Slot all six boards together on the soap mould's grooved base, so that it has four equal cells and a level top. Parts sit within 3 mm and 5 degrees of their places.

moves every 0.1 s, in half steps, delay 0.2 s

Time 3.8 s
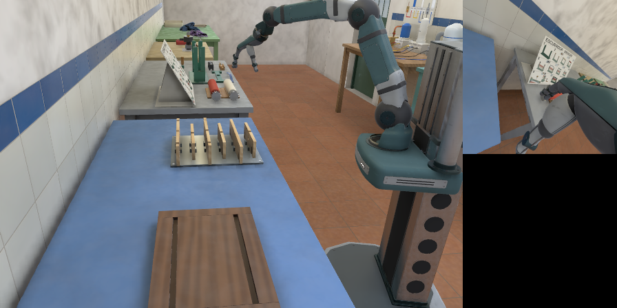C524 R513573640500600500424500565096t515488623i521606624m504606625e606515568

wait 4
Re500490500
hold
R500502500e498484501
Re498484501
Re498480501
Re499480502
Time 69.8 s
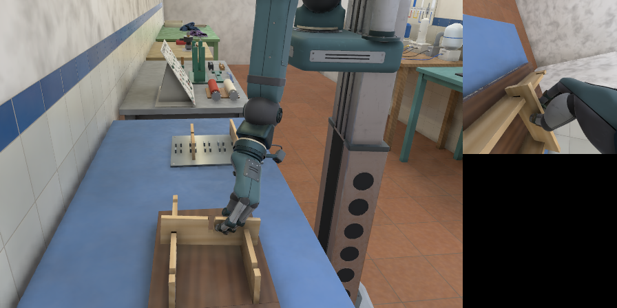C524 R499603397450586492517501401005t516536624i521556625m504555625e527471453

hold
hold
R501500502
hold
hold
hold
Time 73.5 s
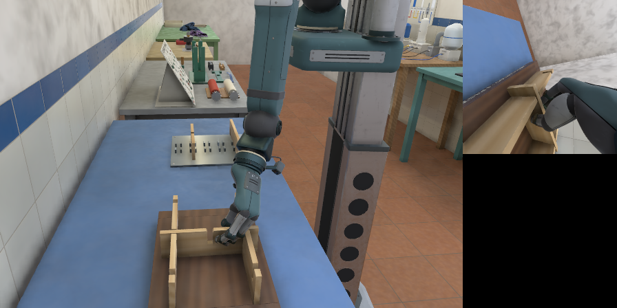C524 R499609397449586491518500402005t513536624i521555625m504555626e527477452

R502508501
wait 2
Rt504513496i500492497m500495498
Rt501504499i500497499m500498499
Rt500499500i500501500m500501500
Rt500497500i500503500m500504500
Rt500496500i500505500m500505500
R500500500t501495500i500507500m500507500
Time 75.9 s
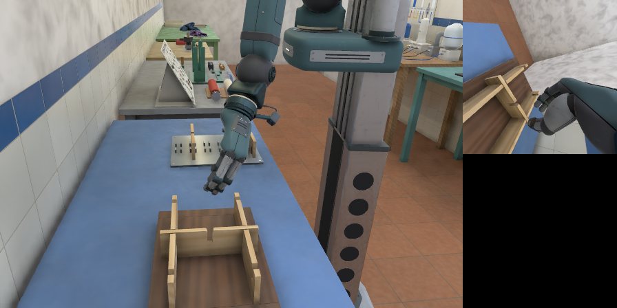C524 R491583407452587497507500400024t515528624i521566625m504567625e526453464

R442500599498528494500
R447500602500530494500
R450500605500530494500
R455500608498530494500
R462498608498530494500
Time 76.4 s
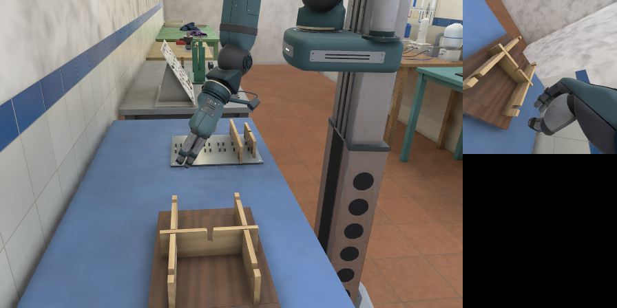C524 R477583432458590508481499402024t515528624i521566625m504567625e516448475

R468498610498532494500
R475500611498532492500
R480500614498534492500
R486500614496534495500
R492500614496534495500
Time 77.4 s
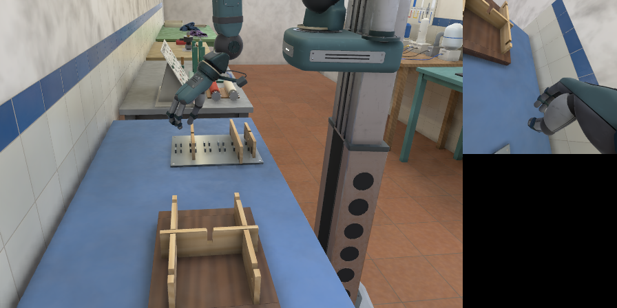C524 R468583487477595521430499429024t515528624i521566625m504567625e501443502

hold
hold
hold
B498500497
B492500487
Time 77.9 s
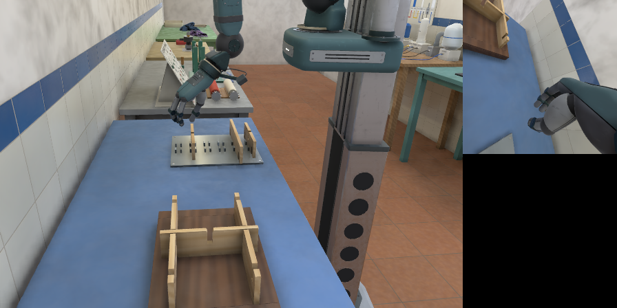C524 R469583493480595522426500433024t515528624i521566625m504567625e500443504

B484500474
R502498501 B476501460
R502498501 B468501448
B462502439
B458503432
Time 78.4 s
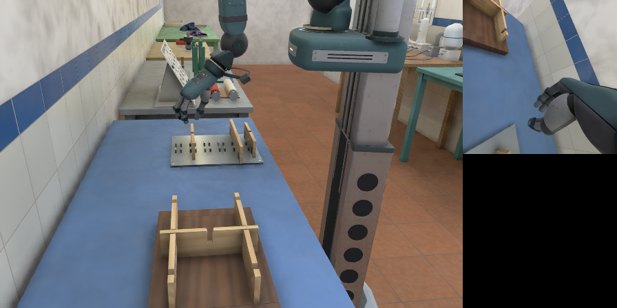C524 R472583499481595523422500437024t515528624i521566625m504567625e505443510

B455503427
R501500502 B453503426
B454503426
B456503427
B459503433
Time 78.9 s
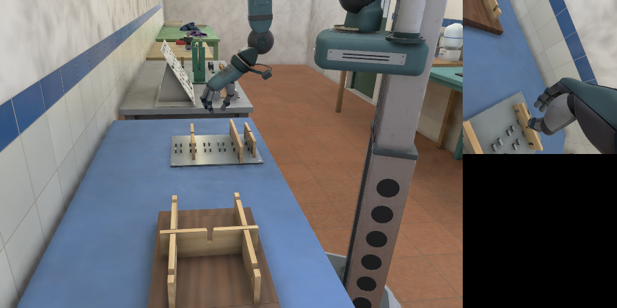C524 R492583525488595527408500460024t515528624i521566625m504567625e525443525

B463502442
B470502453
B478501464
R498500501 B486501478
B494501491
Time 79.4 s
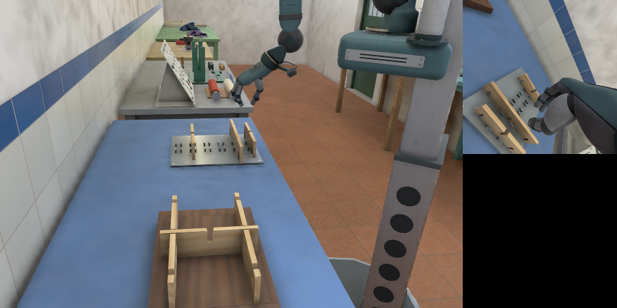C524 R515582542494595530401500483024t515528624i521566625m504567625e546443535

R498500499
hold
hold
hold
hold
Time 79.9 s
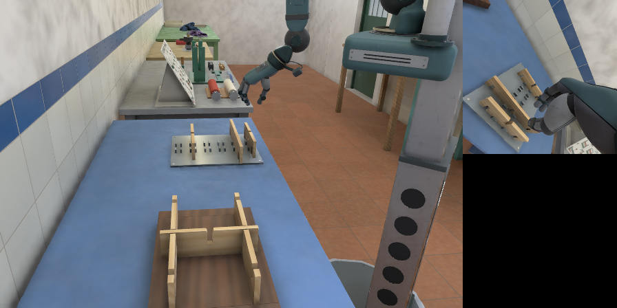C524 R518582544496595530401500487024t515528624i521566625m504567625e550443535

hold
hold
R500540500
R498578501
R496594501
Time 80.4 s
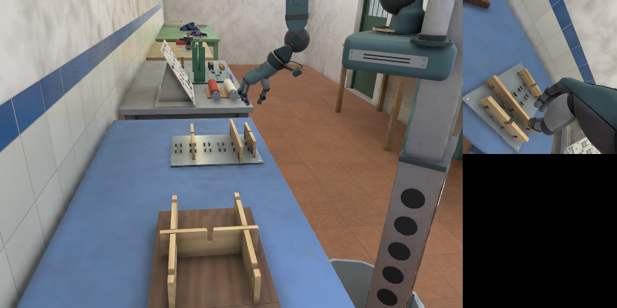C524 R518582544496595530401500487024t515528624i521566625m504567625e550443536

R496586501
R500554500
hold
hold
R500500500
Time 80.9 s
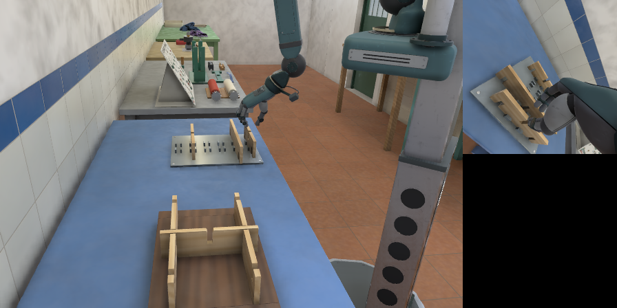C524 R518602544496595530401500487024t515528624i521566625m504567625e538463539

hold
hold
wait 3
R501500498
hold
hold
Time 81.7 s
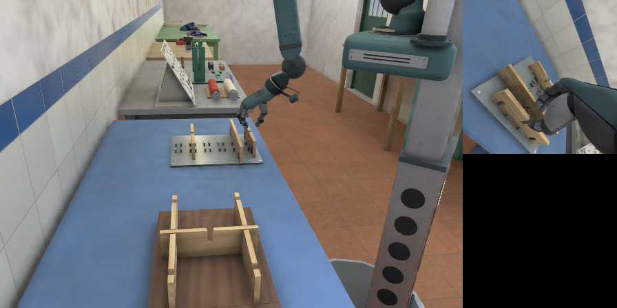C524 R518603544496595530401500487024t515528624i521566625m504567625e538464539

hold
R499526498
R499552496
R499558496499500498500
R499548498
R502528499
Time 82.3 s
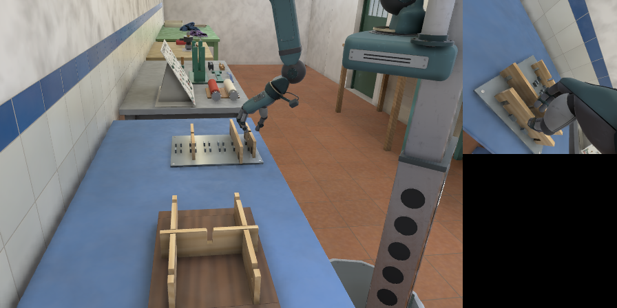C524 R518608544496596529401500487024t515528624i521566625m504567625e535469539

R502510499
hold
Rt501505500i500495500m500495500
hold
Ri500495500m500495500
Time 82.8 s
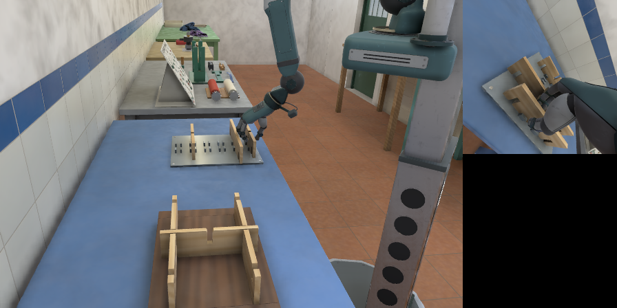C524 R518615543496596529401500487024t515528624i521566625m504567625e533476539

Rt500504500i500495500m500495500
Rt500503500i500495500m500495500
Rt500503500i500495500m500495500
Rt500504500i500495500m500495500
Rt500501500i500499500m500499500
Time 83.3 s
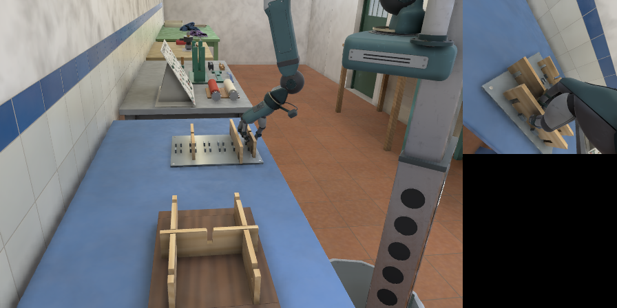C524 R518615543496596529401500487010t515534624i521559625m504559626e533476539

Rt500507498i500496498m500498498
Rt501513495i499492496m500496497
Rt502517494i499490496m500495497
Rt501515494
Rt501515495i500489496m500494498
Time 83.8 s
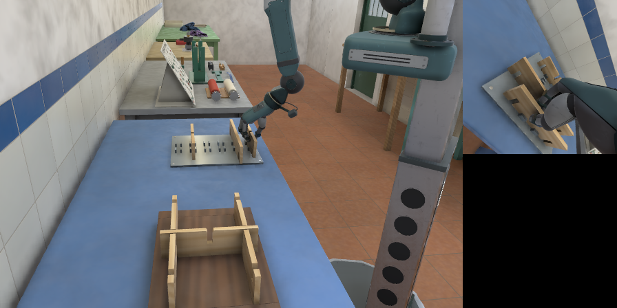C524 R518615543496596529401500487006t515536624i521556625m504557625e533476539

hold
hold
R500480500
R500458500
R500446500
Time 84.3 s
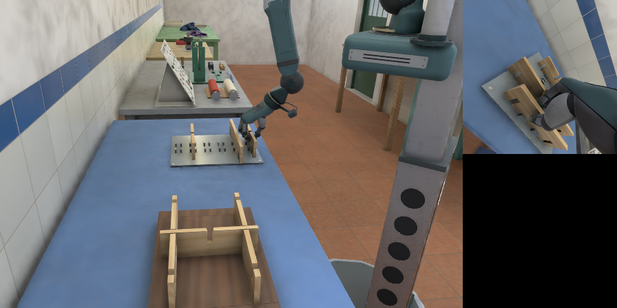C524 R518615543496596529401500487005t515536624i522556625m504556625e533476539

R500444500
R500438500500500500500
R500430500
R498422494500498500500
R495422483500494500500
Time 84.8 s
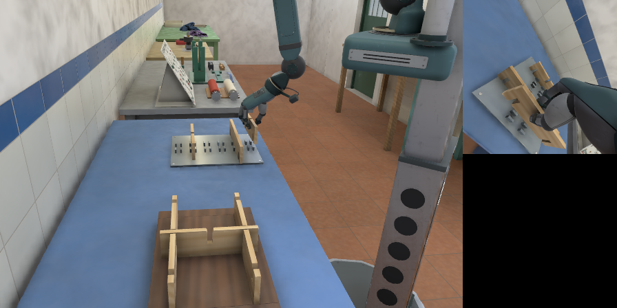C524 R518601543496596529401500487005t515536624i522556625m504556626e538462538

R486434456500486500500
R476454430500478500500
R473476410500474500500
R477492401500472500500
R483500395500470500500t502516494
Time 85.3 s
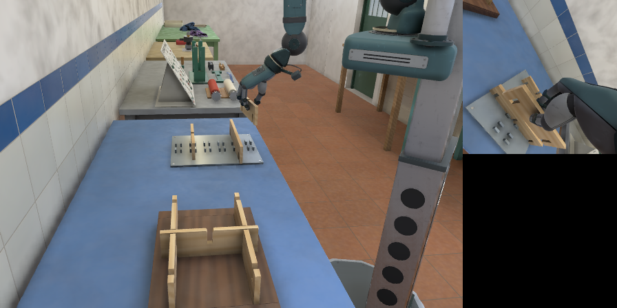C524 R515584537494596529402500479005t515536624i522556625m504556626e548444529

R488500391500470500500
R495500391500470500500
R499500390498470501500
R507500390498472501500
R513500390498472501500
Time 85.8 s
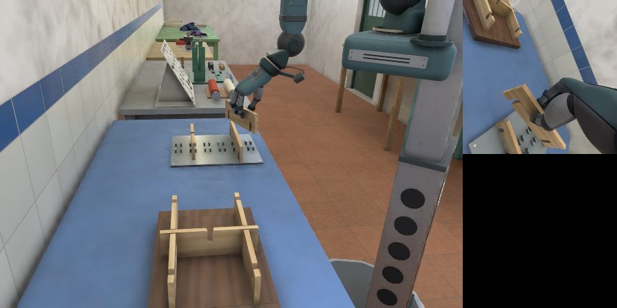C524 R510582508486595527412501452005t515536624i522556625m504556626e549443512

R519500391500472500500
R524500394500470500500
R529500396500472500500
R536500397498472501500
R542500397498472501500
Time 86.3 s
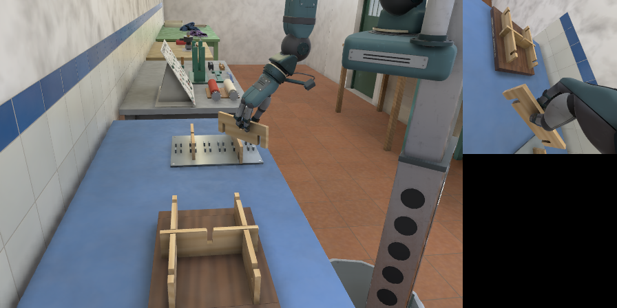C524 R513582480479595522428501430005t515536624i522556625m504556626e553444496

R542500405498474501500
R527500441500484500500
R513500478
hold
R502500499498500501500
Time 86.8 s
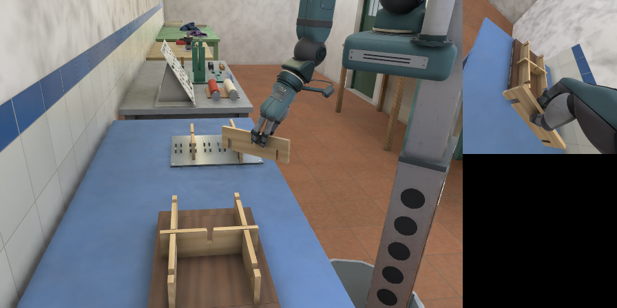C524 R521582457474595517445500416005t515536624i522556625m504556626e559444483

hold
hold
Ri498490496m501493497 B500500501
B505500507
B515500517
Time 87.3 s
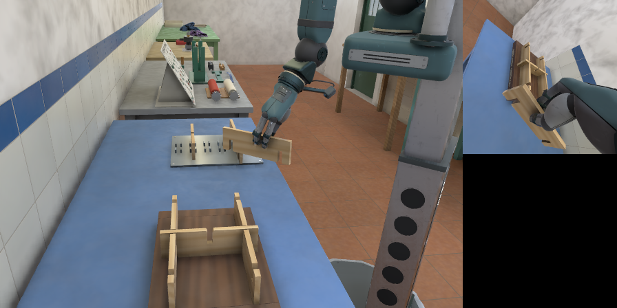C524 R521582456474595516446500416005t515536624i522556625m504556626e559444482

B526500525
R496500501 B536501530
B545501538
R502500499 B553501548
B559501556
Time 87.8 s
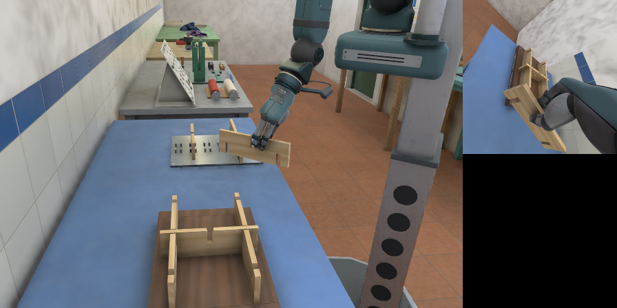C524 R519582451473595514454500411005t515536624i520556625m505556625e554444481

B563502565
B566503571
R499500498 B568503574
B567503573
B565503571
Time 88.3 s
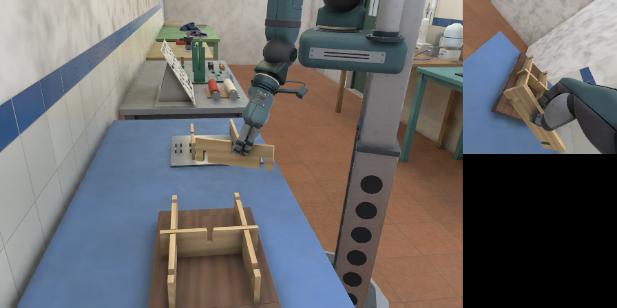C524 R508582442470595507476500403005t515536624i520556625m505556625e535444479

R502500499 B560502568
B555502562
B547502556
B539501546
B529500534
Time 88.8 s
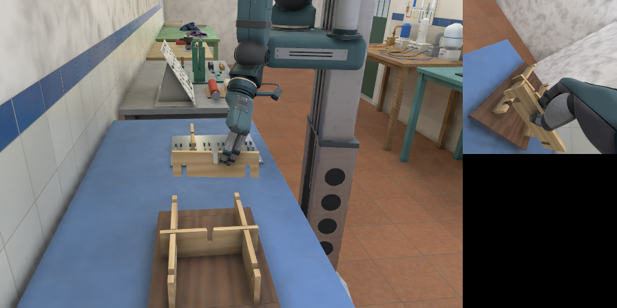C524 R499583430470595499502500400005t515536624i520556625m505556625e516444472

R501498502 B519500522
B508500512
R501498502
hold
hold
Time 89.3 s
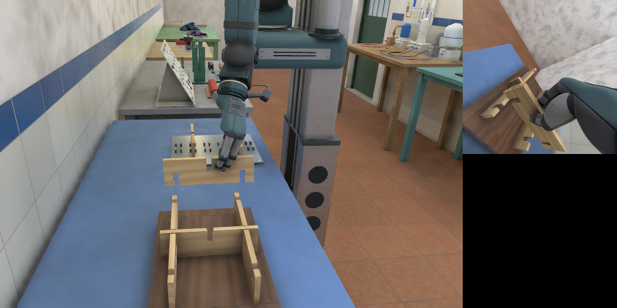C524 R496583424470595496512500401005t515536624i520556625m505556625e509444468

hold
hold
R500500500
hold
hold
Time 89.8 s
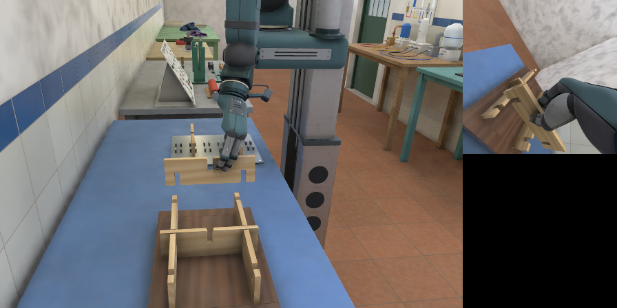C524 R497582424470595496513500401005t515536624i520556625m505556625e509444468

R492524502499496504500
R489546505500494508500
R491546505500494506500
R494532502
R499516502
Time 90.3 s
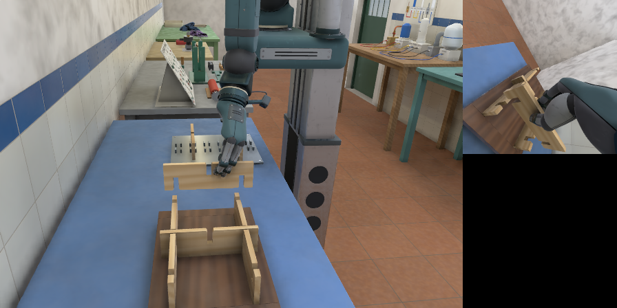C524 R496587424467594495515500401005t516536624i520556625m505556625e508449465

R501506502500500500500
hold
hold
hold
R498504499
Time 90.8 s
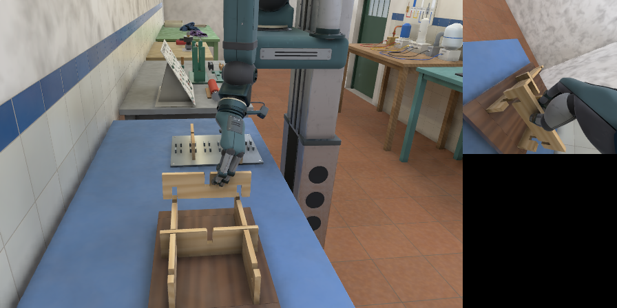C524 R495592424466594495516500401005t516536624i520556625m505556625e507453462

R498508499502498501500
R499514498
R500516500
R501512502
hold
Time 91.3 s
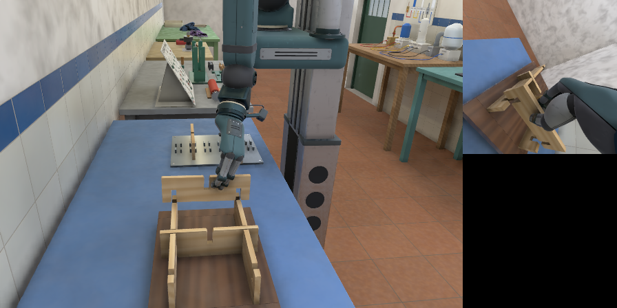C524 R495594424466594495517501401005t516536624i520556625m505556625e506455461

hold
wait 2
R500510500
R500518500
R500522500
R501522502
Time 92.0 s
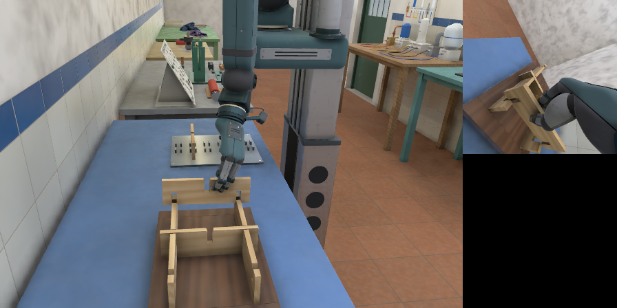C524 R495596424466594495517501401005t516536624i520556625m505556625e506457460

R501520502
R500518500
R500512500498502501500
hold
R500500500500500500500
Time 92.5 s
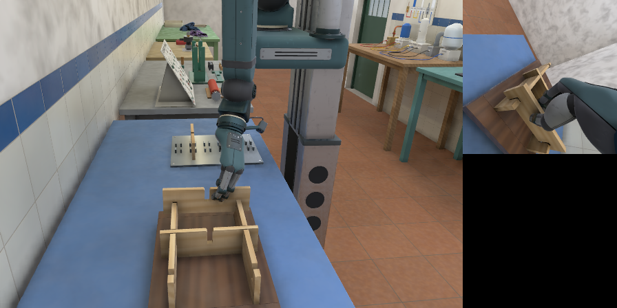C524 R495602424466594495517501401005t516536624i520556625m505556625e505462457

hold
hold
R500512500
R500524500
R500530500
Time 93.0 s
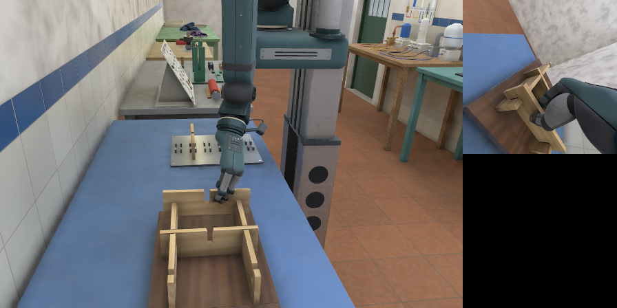C524 R495602424466594495517501401005t515536624i520556625m505556625e505463457

R500528500
R500518500
hold
Rt501516495i500491497m500494497
hold
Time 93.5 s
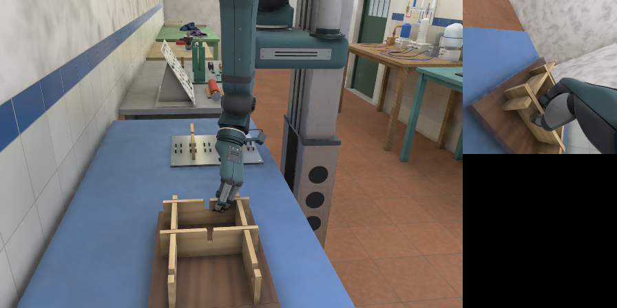C524 R495609424466594495517501401005t515536624i520556625m505555625e504469455

hold
Rt501508497i500495498m500497498
Rt500500499i499500500m501500500
Rt500498500i500502500m500502500
Rt500496500i500504500m500504500
Rt500496500i500505500m500505500
hold
Rt500499500i500503500m500504500
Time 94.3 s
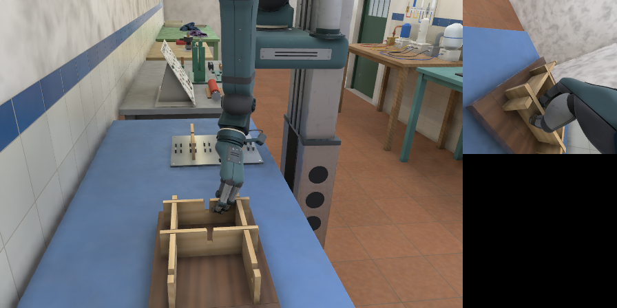C524 R495609424466594495517501401011t515532624i521559625m505558625e504470455

Rm499503500
R500490500t500497500i501504500m499505500
R500470500
R501452502i500503500
R499442502
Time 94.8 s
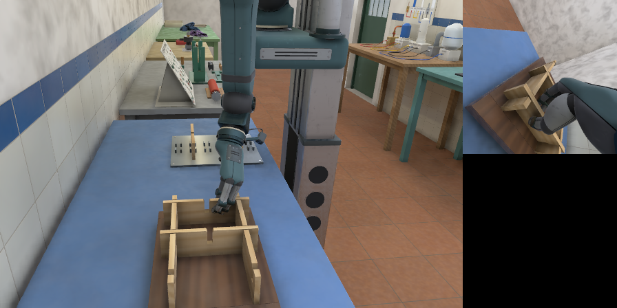C524 R495608424466594495517501401019t515530624i521563625m504564625e505469455

R494436500500502500500i500501500
R487428497499504498500
R468428496501512496500
R441436496500520494500
R413454495500528492500
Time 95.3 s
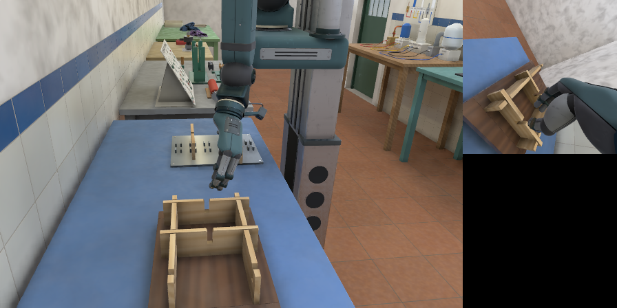C524 R493591424466594496514500401024t515527624i521566625m504566625e506454462

R395478496500534492500
R387494503497536490500
R384498509497538490500
R410498511498528494500
R453500509499514498500
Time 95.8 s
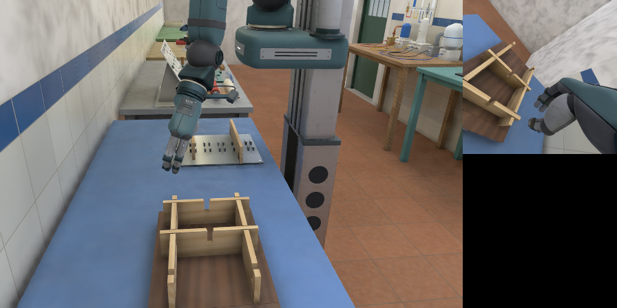C524 R469583423474596503485499401024t515527624i521566625m504566625e496446472

R487500504
hold
hold
hold
hold
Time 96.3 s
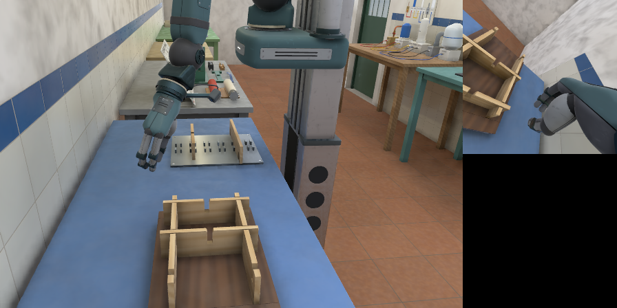C524 R460583425476597505476499403024t515527624i521566625m504566625e490447474

R501500502
hold
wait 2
B499500498
B497500492
B494500484
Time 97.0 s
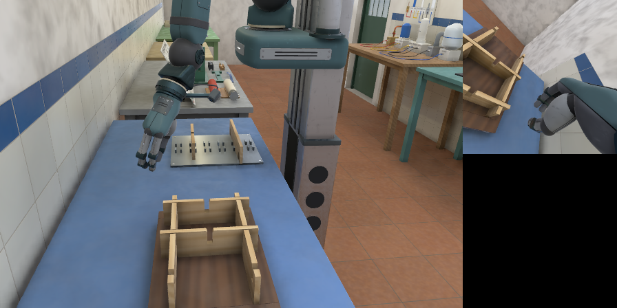C524 R460583425476597505476499403024t515527624i521566625m504566625e490447474

B490500475
R499500502 B486500466
B483501458
B481501450
B478501444
